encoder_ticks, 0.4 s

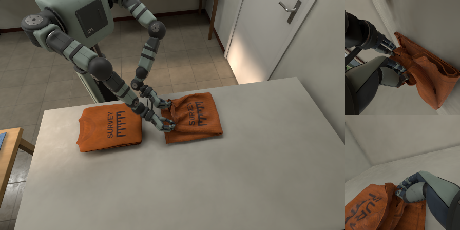R joints 81 -4 11 70 0 62 65, 629 -79 851, 67 65 -36, 70 -71 0, 1, tips 13 34 103, 17 48 105, 2 47 105, -11 44 103. L joints 69 1 54 80 15 84 -112, 530 14 848, 64 63 -43, -70 71 0, 0, tips 15 -38 102, 18 -51 106, 1 -47 105, -11 -42 102. Torso joints 823. Base. Camera 915 -471 1701, -32 43 -84, 82 57 -2
2970,2004,2177,2845,2049,2757,2786,1,13,34,103,17,48,105,2,47,105,-11,44,103,2835,2055,2663,2964,2220,3000,779,0,15,-38,102,18,-51,106,1,-47,105,-11,-42,102,823,0,0,2048

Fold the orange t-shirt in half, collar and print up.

3008,2007,2210,2867,2072,2742,2776,0,19,69,80,16,24,92,4,37,99,-11,42,102,2861,2094,2697,3007,2241,3000,767,0,19,-69,81,16,-24,93,4,-36,99,-11,-42,102,823,0,0,2048
